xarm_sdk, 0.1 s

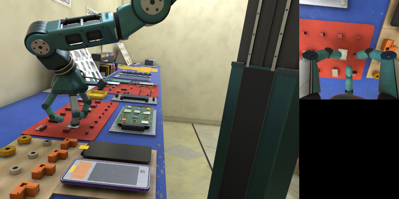R 462 -142 25, -3 1 -100, 76 64 -2, 42, tips 0 -30 137, 25 15 137, -25 15 137. Base. Camera 474 457 262, -38 -89 -25, -93 37 9
arm.set_servo_cartesian([462.3, -142.3, 25.5, -179.0, -1.5, 130.1])
arm.set_gripper_position(244)
arm.move_thumb(0.0, -29.8, 136.9)
arm.move_index(25.4, 14.7, 136.7)
arm.move_middle(-25.4, 14.7, 136.6)
base.move(0.0, 0.0, 0.0)

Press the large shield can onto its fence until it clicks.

arm.set_servo_cartesian([447.0, -142.4, 21.5, -176.6, -5.3, 140.0])
arm.set_gripper_position(270)
arm.move_thumb(0.0, -31.5, 137.2)
arm.move_index(27.9, 15.8, 136.7)
arm.move_middle(-27.1, 15.9, 137.0)
